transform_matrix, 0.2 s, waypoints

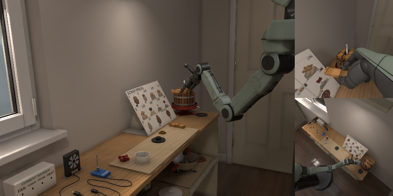R 805 -163 1011, 55 31 -78, 49 -87 0, 10, tips 20 34 148, 21 73 150, 8 54 76, -13 52 68. Camera -533 1279 1408, 75 -63 -22, -65 -76 -4
matrix: 0.679 0.487 0.549 0.805 0.376 -0.873 0.309 -0.163 0.631 -0.003 -0.776 1.011; gripper: 0.010; thumb: 0.020 0.034 0.148; index: 0.021 0.073 0.150; middle: 0.008 0.054 0.076; ring: -0.013 0.052 0.068

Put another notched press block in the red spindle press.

matrix: 0.715 0.377 0.589 0.834 0.294 -0.926 0.237 -0.205 0.634 0.004 -0.773 1.021; gripper: 0.000; thumb: 0.023 0.052 0.143; index: 0.024 0.056 0.144; middle: 0.008 0.054 0.075
